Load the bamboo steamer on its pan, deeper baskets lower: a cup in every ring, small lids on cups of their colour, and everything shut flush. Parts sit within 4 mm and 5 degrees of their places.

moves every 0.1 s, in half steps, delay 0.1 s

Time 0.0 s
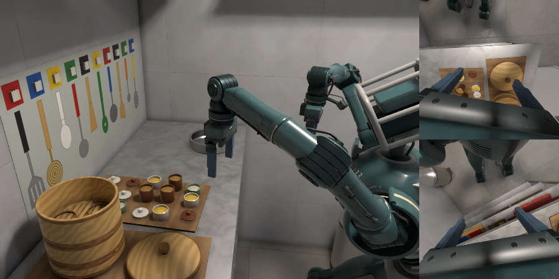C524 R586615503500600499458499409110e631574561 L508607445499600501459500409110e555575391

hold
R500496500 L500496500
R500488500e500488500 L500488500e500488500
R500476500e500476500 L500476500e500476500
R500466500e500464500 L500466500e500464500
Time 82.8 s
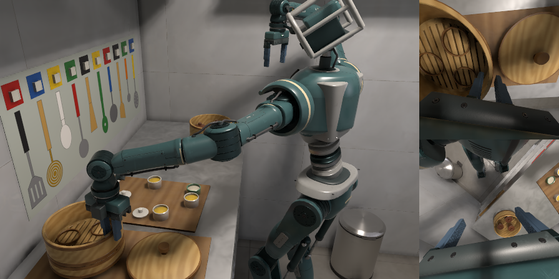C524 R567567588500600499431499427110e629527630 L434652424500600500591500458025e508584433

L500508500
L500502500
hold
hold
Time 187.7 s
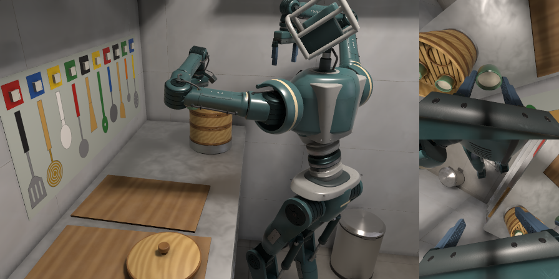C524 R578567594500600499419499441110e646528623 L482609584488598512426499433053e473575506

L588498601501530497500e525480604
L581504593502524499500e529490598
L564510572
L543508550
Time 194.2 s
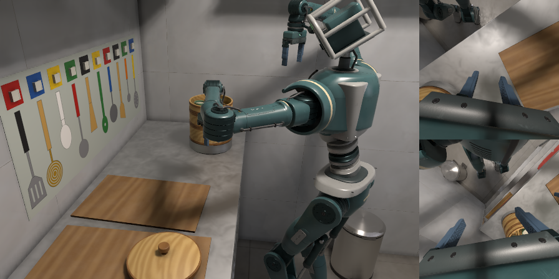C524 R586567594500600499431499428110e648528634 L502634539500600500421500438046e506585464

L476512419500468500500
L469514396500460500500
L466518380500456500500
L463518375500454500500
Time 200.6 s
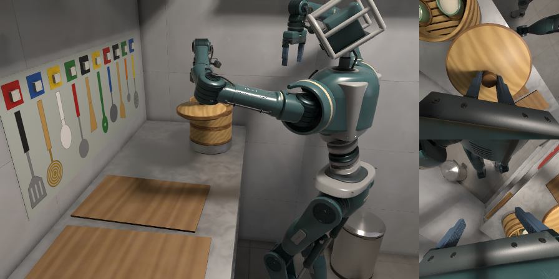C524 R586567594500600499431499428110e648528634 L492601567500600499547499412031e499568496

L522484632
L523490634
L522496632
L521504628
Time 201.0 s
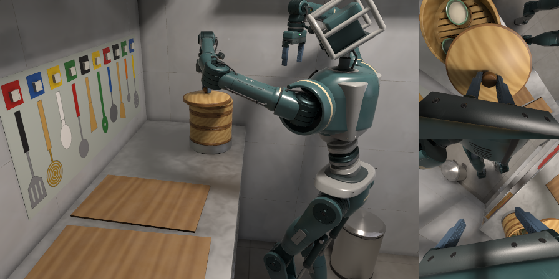C524 R586567594500600499431499428110e648528634 L497598595501600499547499412031e504563523

L517510619
L514510593
L508508562
L502504530
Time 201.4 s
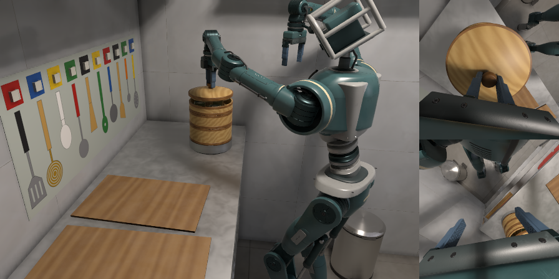C524 R586567594500600499431499428110e648528634 L502599621501600500547499412031e519563549

hold
hold
hold
hold
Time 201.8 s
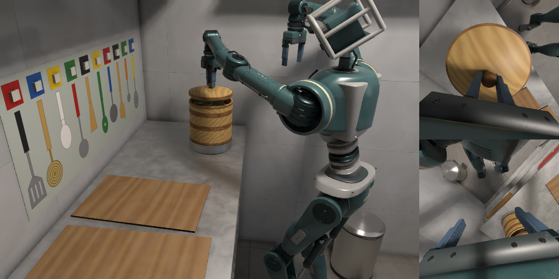C524 R586567594500600499431499428110e648528634 L502599623500600500547500412031e524564554

L502514498
L502528498
L500530498
L500524500
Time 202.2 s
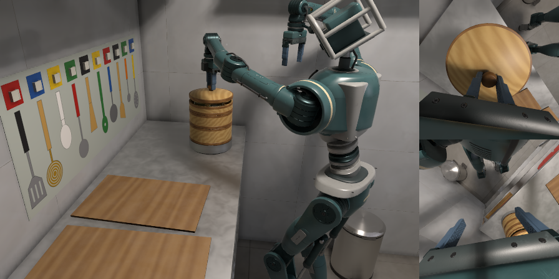C524 R586567594500600499431499428110e648528634 L502603623500600500547500412031e522565552

L500520500
L500516500
L500508500
hold
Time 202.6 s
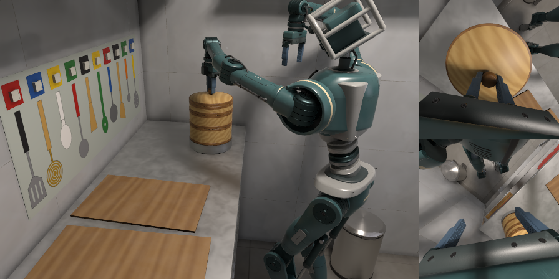C524 R586567594500600499431499428110e648528634 L502607623500600500547500412031e520567552

hold
hold
hold
L500500500
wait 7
L500500500500500500510
hold
hold
hold
L500494500
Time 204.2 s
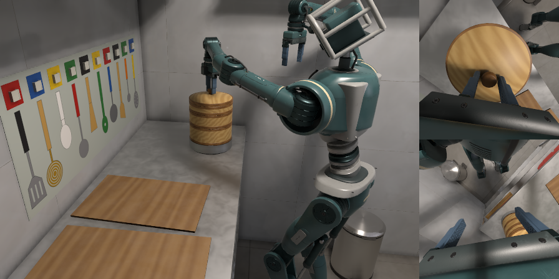C524 R586567594500600499431499428110e648528634 L502607623500600500547500412041e520567552

L500474500
L499448496
L498422482
L499414464
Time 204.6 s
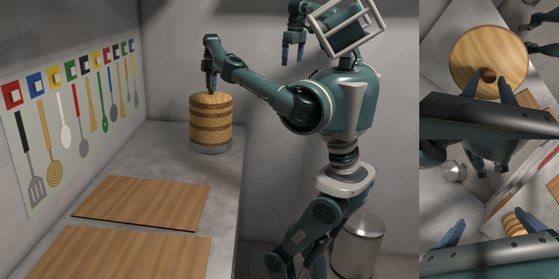C524 R586567594500600499431499428110e648528634 L502601622500600500547500412041e522565552

L495438436
L493472416e436478405
L490496396e432482381
L492508379e439484365
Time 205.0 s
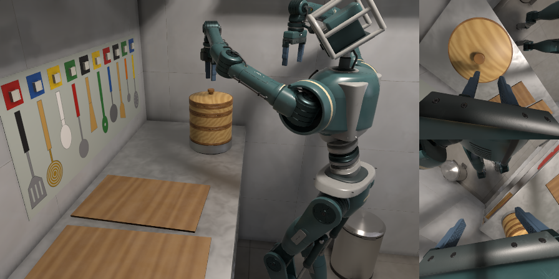C524 R587567594500600499431499428110e648528634 L501589611500600500547500412041e515558541

L494516367e447494356
L494516365e460506361
L493512381
L495508411
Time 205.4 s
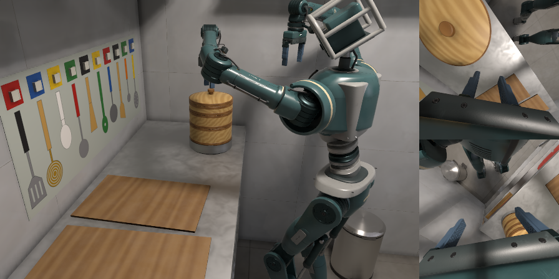C524 R586567594500600499431499428110e648528634 L499591585500600501547501412041e504556512

L497504445
L500502478
hold
hold
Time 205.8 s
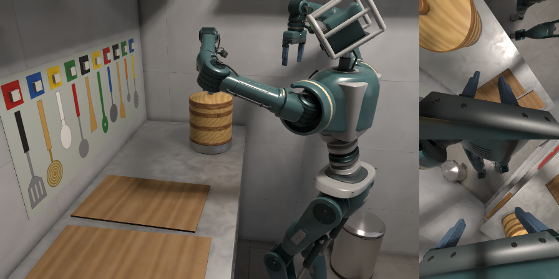C524 R586567594500600499431499428110e648528634 L498592571500600500547500412041e502559500

hold
hold
hold
L500500500
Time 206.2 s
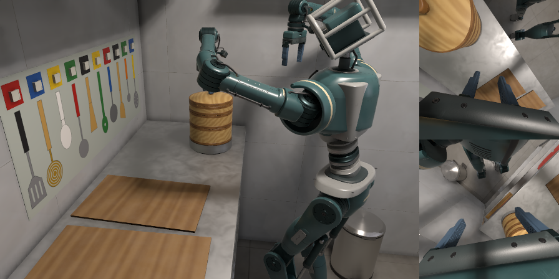C524 R586567594500600499431499428110e648528634 L498592572500600500547500412041e502559500

hold
hold
hold
hold
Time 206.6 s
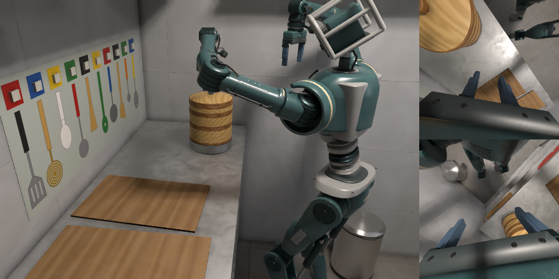C524 R586567594500600499431499428110e648528634 L498592572500600500547500412041e502559500

done
